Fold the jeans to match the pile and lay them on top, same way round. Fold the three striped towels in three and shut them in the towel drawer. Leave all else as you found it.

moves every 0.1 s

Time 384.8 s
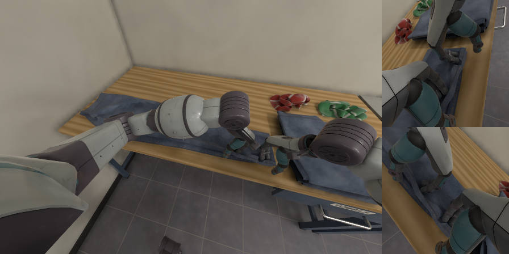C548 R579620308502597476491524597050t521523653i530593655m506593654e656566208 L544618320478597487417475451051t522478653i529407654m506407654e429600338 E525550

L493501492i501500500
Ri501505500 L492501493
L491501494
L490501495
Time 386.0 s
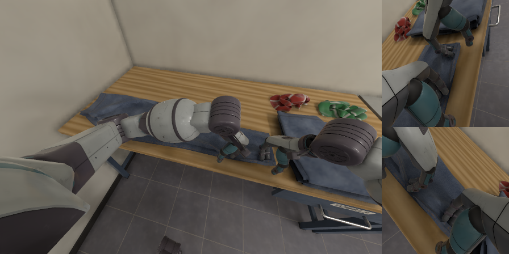C548 R579620308502597476491524597050t521523653i530593655m506593654e656566208 L537619316478597487417475451050t522478653i530407655m506407654e423601337 E525550

L489501501
Ri500504500 L487501501
L487501501500500501500
Rm500501500 L487502502
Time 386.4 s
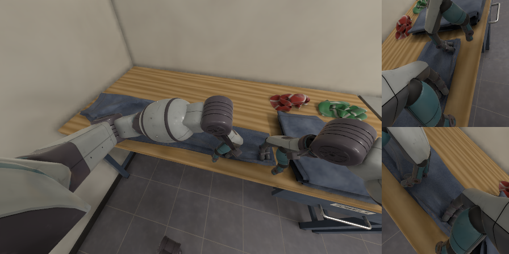C548 R579620308502597476491524597050t521523653i530593654m506593655e656566208 L532619316478597487417475451050t522478653i530408655m506406654e418600336 E525550

Ri499504501 L487502502i500499500
L486501502
L486501501
L487501502
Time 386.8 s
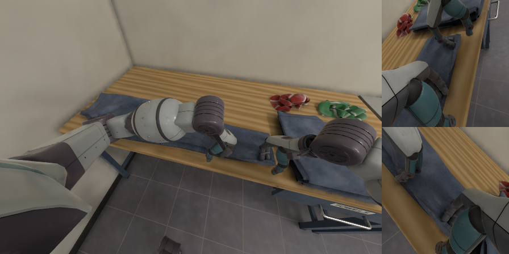C548 R579620308502597476491524597050t521523653i529593655m506593654e656566208 L526619316478597487417475451051t522478653i530407655m506407654e411599334 E525550

Ri500504500 L487501502
L487501502
L487501502
L487501503
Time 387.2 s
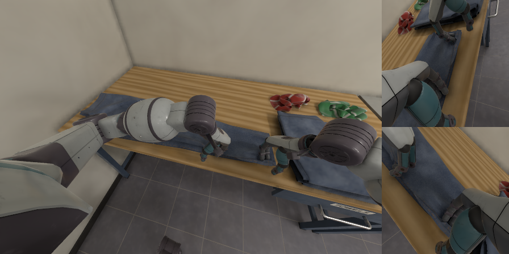C548 R579620308502597476491524597050t521523653i529593654m506593654e656566208 L520619317478597487417475451051t522478653i530407655m506407654e405597333 E525550

L487501503m500500501
Ri501504501 L487501503
L487501503
Rm499502501 L487501503
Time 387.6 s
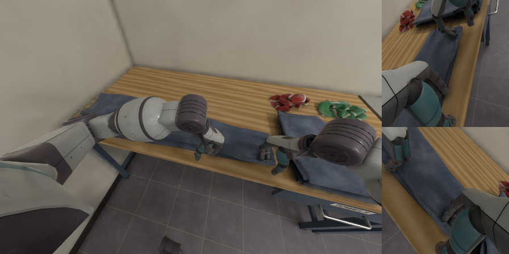C548 R579620308502597476491524597050t521523653i530593655m506593654e656566208 L515619318478597487417474451051t522478653i530407655m506406655e398595331 E525550

L487501504
L488501504m500500499
L488502504
Rm500502500 L487502504m500500499
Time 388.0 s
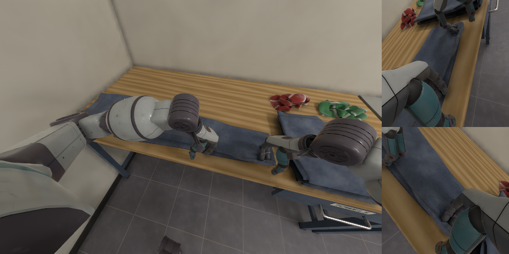C548 R579620308502597476491524597050t521523653i530593655m505593655e656566208 L509620319478597487417474451051t522478653i530407655m506407654e391593329 E525550

L487502504
L487501504
L487501505
L487501505
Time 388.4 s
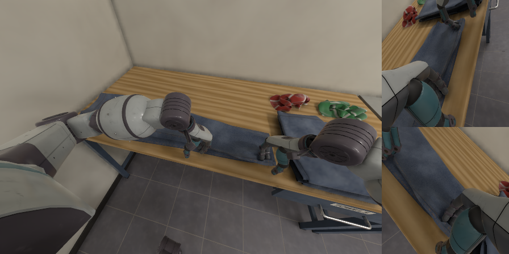C548 R579620308502597476491524597050t521523653i530593655m505594654e656566208 L504620321478597487417475451051t522478653i530407655m506407654e384589326 E525550

Rm501501501 L487501505m500500501
L487501505
L487501505
Ri499504500 L489502505
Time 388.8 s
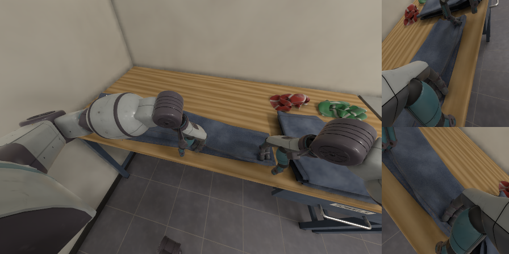C548 R579620308502597476491524597050t521523653i530593655m506593655e656566208 L498620323478597487417475451051t522478653i530407655m506407655e377586324 E525550

Rm500501500 L491502504499500501500
L494501503m499501500
Lm499501500
L499502501
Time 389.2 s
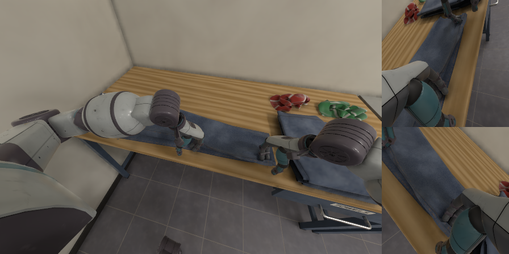C548 R579620308502597476491524597050t521523653i530593654m506593654e656566208 L496620324478597487417474451050t522478653i530407655m506407654e374584323 E525550

hold
hold
Rm499501501 L497493502500498500500
L494485504500496500500
L491479506500493500500
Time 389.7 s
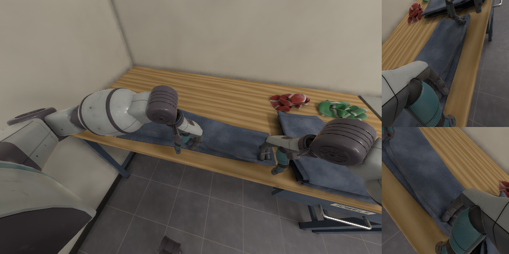C548 R579620308502597476491524597050t521523653i529593654m505593655e656566208 L495616325478597486418474448050t522478653i530407655m505407655e373582323 E525550

Ri501503501m500502500 L488477508500492500500
L484483512500491500500
L481491515500491501500
L477495518500491501500
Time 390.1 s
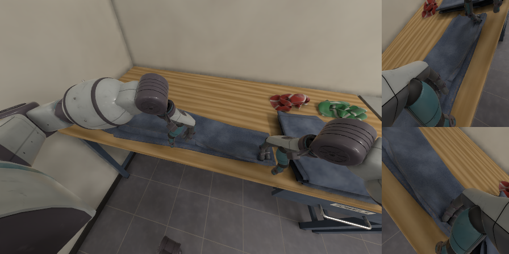C548 R579620308502597476491524597050t521523653i530593655m506593654e656566208 L487609330480597484426474438050t522478653i530407655m505407655e367575321 E525550

L475496521500491500500
Ri500504501 L473496523500491500500
L472497524500491500500
L470498526500491500500
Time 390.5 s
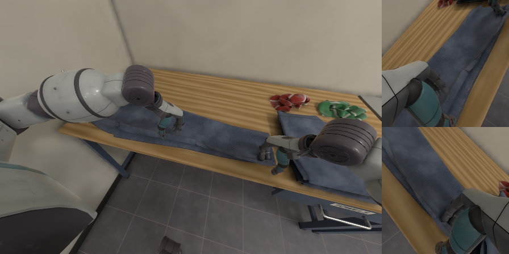C548 R579620308502597476491524597050t521523653i530593655m506593654e656566208 L476608339483597481435474428050t522478653i530407655m505407655e356564314 E525550

L469499526500491500500
Ri500504500 L468498526500490500500
L468499524500490500500
L469499522500491500500
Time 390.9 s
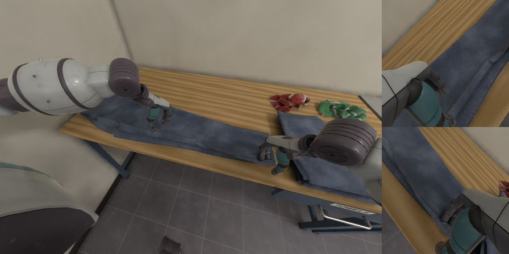C548 R579620308502597476491524597050t521523653i530593655m506593654e656566208 L462607349486597478446474420050t522478653i530407655m505407655e346550306 E525550

Rm501501501 L469500519500491500500
L468501518500489500500
L466504515500488500500
Rm500502501 L464508514501487500500
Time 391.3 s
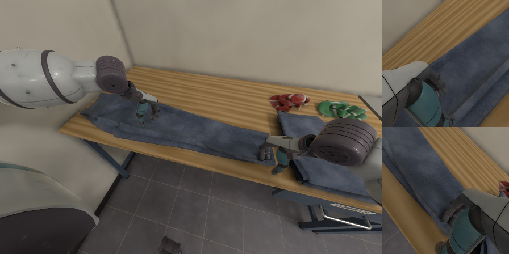C548 R579620308502597476491524597050t521523653i530593655m506593655e656566208 L448608356489596476459474413050t522478653i530407655m505407655e340535298 E525550

L464512513501487501500
L471516510500487500500
L479519506500488500500
L488518499e498496495
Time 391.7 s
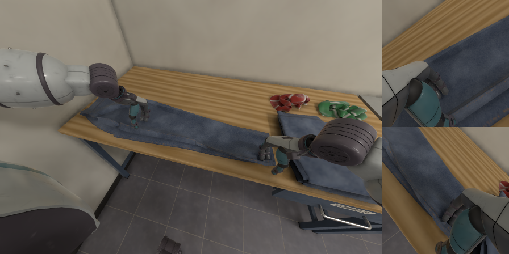C548 R579620308502597476491524597050t521523653i530593655m506593655e656566208 L437615359494596474475474407050t522478653i530407655m505407655e338524293 E525550

Rm500502500 L494516493
L499509494
hold
L501500500500499500500
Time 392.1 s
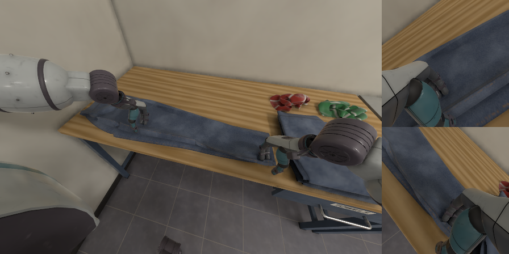C548 R579620308502597476491524597050t521523653i530593655m506593654e656566208 L436618358493597475476474407050t522478653i530407655m505407655e337523292 E525550

R500503500
L500501500500500500500
hold
Rm499501501
L500500498
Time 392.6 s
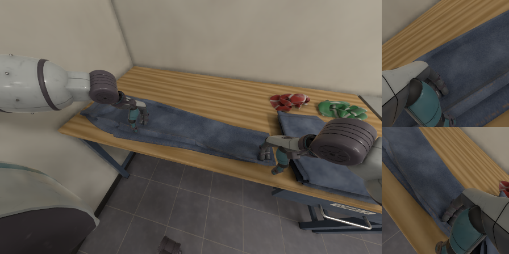C548 R579619308502597476491525596050t521523653i530593655m506593655e656566208 L436618357494597475476474406050t522478653i530407655m505407655e337523291 E525550

L499500496
Rm500502500 L498500493
L498501491
L497501489
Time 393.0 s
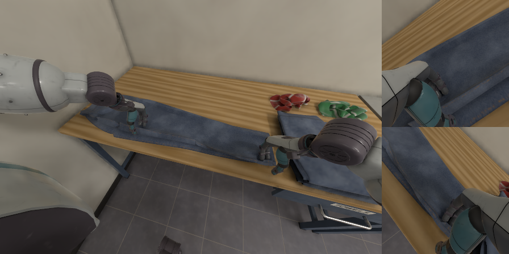C548 R579619308502597476491525596050t521523653i530593655m506593654e656566208 L435618355494597475476474406050t522478653i530407655m505407655e337520290 E525550

L497501489
L498500490500501500500
L498500490
L497500489
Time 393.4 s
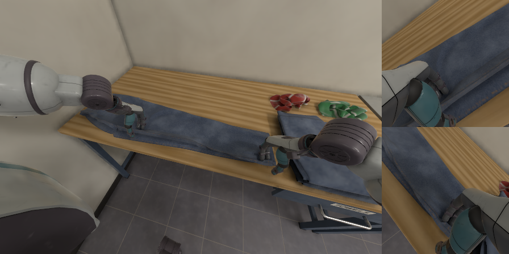C548 R579620308502597476491525596050t521523653i530593655m506593654e656566208 L434618350493597475475475407051t522478653i530406655m505407655e336515288 E525550

L497500490
L497500490
L498501490
L497501490
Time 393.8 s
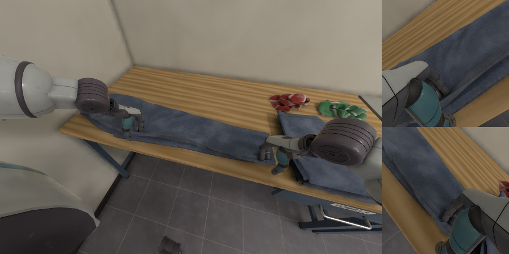C548 R579620308502597476491525596050t521523653i530593655m506593654e656566208 L433618345493597475475475407051t522478653i530406655m505407655e336511285 E525550

R500504499m500501501 L497500489
L498500489i500501500
L498500490
L498500492i500502500
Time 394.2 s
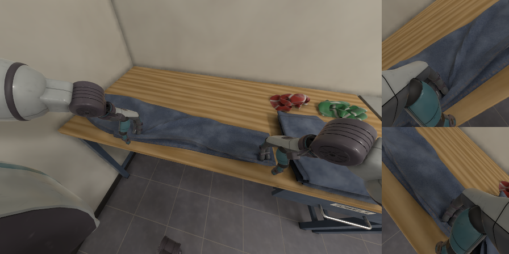C548 R579620308502597476491524597050t521523653i530593655m506593655e656566208 L432618341493597475475475407051t522478653i530406655m505407655e336507283 E525550

Ri501503501 L498501494
L499501497
Rm501501500
Ri500503500 Lm501500500
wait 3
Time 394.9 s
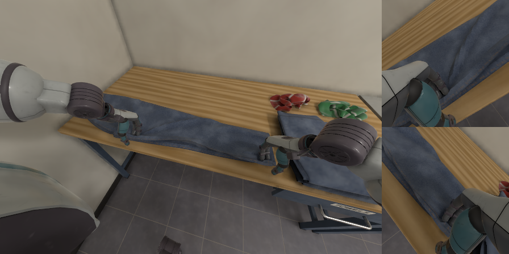C548 R579620308502597476491524597050t521523653i530593655m506593654e656566208 L431618339493597475475474407051t522478653i530407655m506407655e336505282 E525550

L500499500
Rm499502501 L501492500499501500500
L502484501499503500500
L504481502500504500500m499500500
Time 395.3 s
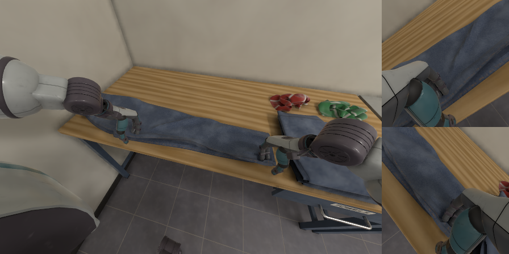C548 R579620308502597476491524597050t521523653i530593654m506593655e656566208 L432615339493597475473474407050t522478653i530408655m506407655e336503281 E525550

Rm500502500 L507482503500505500500i500499500
L513488504499506500500
L520493505499507500500
L527497505500507500500
